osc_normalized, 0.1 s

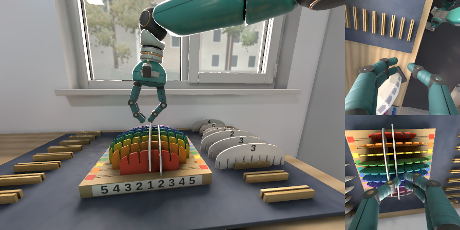R 507 161 142, -4 11 -99, -34 93 12, 6, tips 0 -12 145, 12 11 146, -12 11 146. L 244 477 259, 5 2 -100, -90 -44 -6, 20, tips 0 19 145, 12 -18 147, -12 -18 147. Base. Head 12 12. Camera 189 19 219, 96 20 -21, 21 -98 0

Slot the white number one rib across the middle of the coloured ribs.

[0.000, 0.003, -0.012, 0.000, 0.000, 0.000, 0.91, 0.000, 0.000, 0.000, 0.000, 0.000, 0.000, 0.000, 0.000, 0.000, 0.000, 0.000, 0.000, 0.000, 0.000, 0.000, 0.68, 0.000, 0.000, 0.000, 0.000, 0.000, 0.000, 0.000, 0.000, 0.000, 0.000, 0.000, 0.000, 0.000, 0.000]
